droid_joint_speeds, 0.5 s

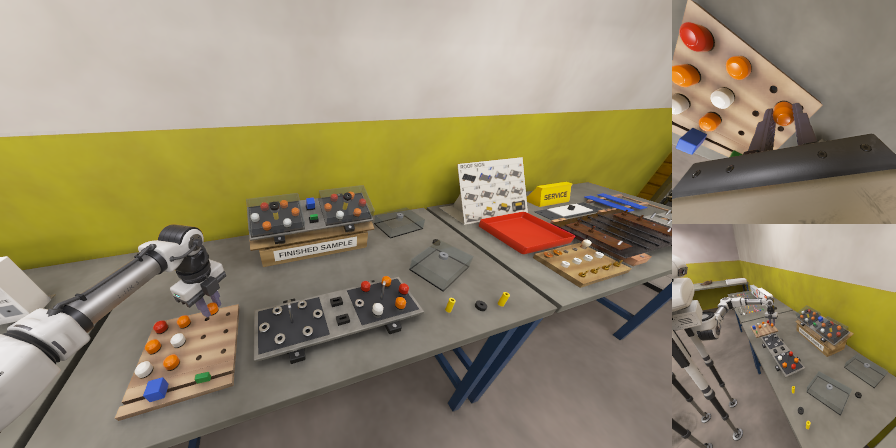R joints -69 98 91 98 -97 -89 -79, 732 184 65, 0 1 -100, 77 -64 0, 25. Torso joints 616. Base. Camera 256 -26 580, 81 -25 -53, -29 -96 0

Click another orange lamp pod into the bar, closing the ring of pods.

[0.23, 0.07, -0.06, 0.38, -0.07, 0.02, -0.62, 0.85, 0.005, 0.000, 0.000, 0.000]
